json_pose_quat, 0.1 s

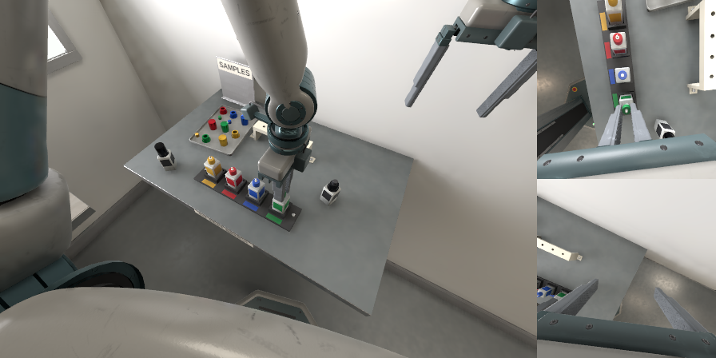R 583 -243 268, 0 0 -100, 0 -100 0, 128. L 403 53 96, 0 0 -100, 96 -27 0, 19. Base. Camera 126 16 537, 56 14 -81, 25 -97 0
{"right": {"position": [0.583, -0.243, 0.268], "rotation": [0.000, -1.000, 0.001, 0.001], "gripper": 0.128}, "left": {"position": [0.403, 0.053, 0.096], "rotation": [0.001, 0.796, 0.605, 0.002], "gripper": 0.019}, "base": [0.000, 0.000, 0.000]}

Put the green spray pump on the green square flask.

{"right": {"position": [0.584, -0.243, 0.268], "rotation": [-0.001, -1.000, 0.001, 0.001]}, "left": {"position": [0.404, 0.053, 0.090], "rotation": [0.000, 0.836, 0.548, 0.002], "gripper": 0.000}}
